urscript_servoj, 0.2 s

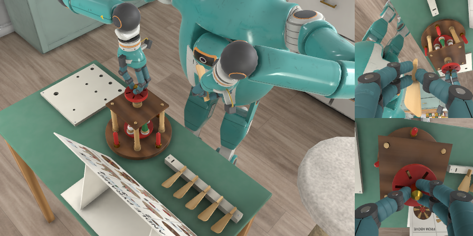R joints 88 61 -54 122 99 -96 -7, 381 -133 215, 2 8 -100, 5 100 8, 5, tips 0 -11 145, 12 11 146, -12 11 146. L joints 106 66 -67 96 -44 93 19, 389 112 335, -34 -38 -86, 75 -67 0, 1, tips 0 10 145, 12 -8 146, -12 -8 147. Torso joints 470. Base. Camera 1000 376 976, -58 -33 -75, -54 84 4
servoj([1.5397, 1.0728, -0.9475, 2.1211, 1.7260, -1.6819, -0.1231]) # right
rq_move(245) # right
set_thumb([0.000, -0.011, 0.145]) # right
set_index([0.012, 0.011, 0.146]) # right
set_middle([-0.012, 0.011, 0.146]) # right
servoj([1.8441, 1.1440, -1.1626, 1.6780, -0.7662, 1.6316, 0.3351]) # left
rq_move(253) # left
set_thumb([0.000, 0.010, 0.145]) # left
set_index([0.012, -0.008, 0.146]) # left
set_middle([-0.012, -0.008, 0.147]) # left
set_torso([0.470])
set_base([0.000, 0.000, 0.0000])

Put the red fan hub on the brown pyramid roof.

servoj([1.5375, 1.0726, -0.9487, 2.1218, 1.7235, -1.6807, -0.1233]) # right
rq_move(255) # right
set_thumb([0.000, -0.006, 0.143]) # right
set_index([0.012, 0.007, 0.145]) # right
set_middle([-0.012, 0.007, 0.145]) # right
rq_move(255) # left
set_thumb([0.000, -0.001, 0.141]) # left
set_index([0.012, -0.001, 0.143]) # left
set_middle([-0.012, 0.002, 0.142]) # left
set_base([0.000, 0.000, -0.0001])
